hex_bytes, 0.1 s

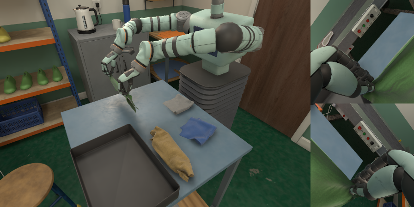R -240 418 804, -8 100 -4, -81 -9 -58, 0, tips 14 32 105, 18 42 105, 6 41 105. L -132 417 630, -7 100 -4, 88 8 46, 0, tips 13 -31 105, 19 -40 105, 6 -41 105. Base. Camera 576, -1 60 80, 100 1 0

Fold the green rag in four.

8077BA80A800800800FF18008008008008008008008008007FC83881C800800800FFF800800800800800800800800800800800800
